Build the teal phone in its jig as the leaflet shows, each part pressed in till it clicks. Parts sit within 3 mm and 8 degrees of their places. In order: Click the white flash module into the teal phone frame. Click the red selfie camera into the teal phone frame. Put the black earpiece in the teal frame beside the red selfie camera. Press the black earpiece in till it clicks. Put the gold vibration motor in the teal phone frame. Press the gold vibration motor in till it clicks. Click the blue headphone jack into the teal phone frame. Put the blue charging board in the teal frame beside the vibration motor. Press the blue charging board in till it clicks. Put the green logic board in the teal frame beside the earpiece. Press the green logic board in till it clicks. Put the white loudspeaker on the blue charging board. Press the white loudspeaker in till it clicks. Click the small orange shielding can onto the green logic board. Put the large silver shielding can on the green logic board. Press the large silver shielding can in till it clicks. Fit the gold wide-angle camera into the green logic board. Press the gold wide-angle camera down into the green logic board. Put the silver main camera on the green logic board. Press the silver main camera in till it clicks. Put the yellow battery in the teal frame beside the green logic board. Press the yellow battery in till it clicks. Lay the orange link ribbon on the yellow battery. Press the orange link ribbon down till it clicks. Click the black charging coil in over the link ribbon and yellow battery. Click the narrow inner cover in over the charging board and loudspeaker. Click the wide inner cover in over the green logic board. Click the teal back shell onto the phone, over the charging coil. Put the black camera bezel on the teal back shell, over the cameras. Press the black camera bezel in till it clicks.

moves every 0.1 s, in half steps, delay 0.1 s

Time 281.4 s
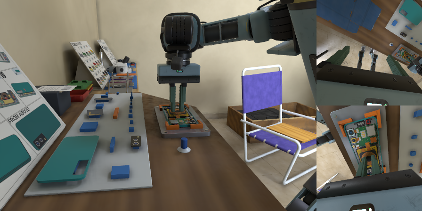C517 R514550401499600500400499490014e533501476 L524488308500600500466500594110e573463257

R500502500
R500502500
hold
R500502500
hold
R500504500
hold
R500504500
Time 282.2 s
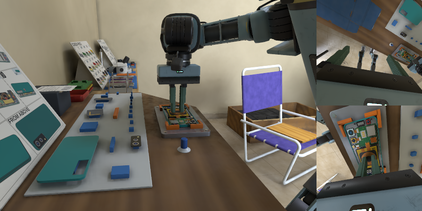C517 R514551401499600500400499490014e533501476 L524487308500600500466500594110e573463257

hold
hold
R500506500
hold
hold
R500508500
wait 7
R500502500
R500494500
R498482502500502500500
R494472504500506500500
R485472511500512500500
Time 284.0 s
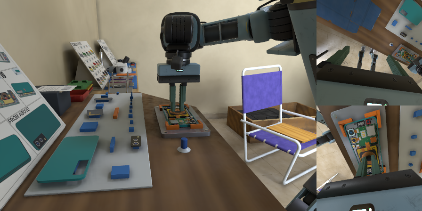C517 R514549401500600500400500491014e533500476 L524488308500600500466500594110e573463257

R475478518500516500524
R466488525500524500500
R456496530500530500500
R455502532500532500500
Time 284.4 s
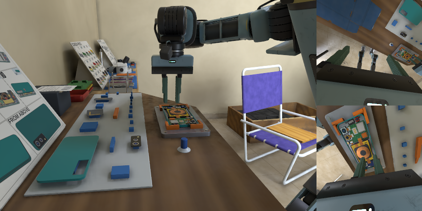C517 R509544405500600500400500504030e534498478 L524487308500600500466500594110e573463257

R455502532500532500500
R455502532500532500500
R455502532500532500500
R455500532502532500500
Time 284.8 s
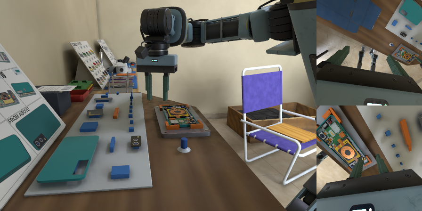C517 R500545411500600500403500525038e536498479 L524487308500600500466500594110e573463257

R455500532502532500500e500492502
R455502532500532502500
R455502532500532502500
R455502532500532500500
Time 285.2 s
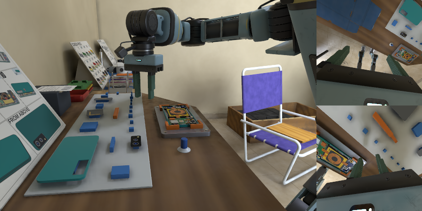C517 R489545419500600500414500551038e536497480 L524488308500600500466500594110e573463257

R455502532500532500500
R455502532500532500500
R455500532500532500500
R455500532500532502500
